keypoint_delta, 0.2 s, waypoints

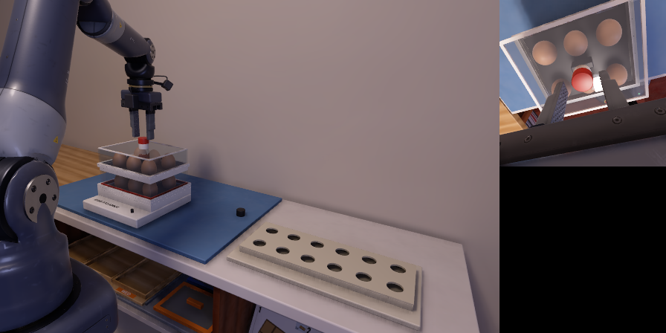R -295 199 908, 1 100 0, 88 -1 -47, 46. Base. Camera 426, 2 29 96, 100 -6 0

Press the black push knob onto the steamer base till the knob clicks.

R500475500 B500500500
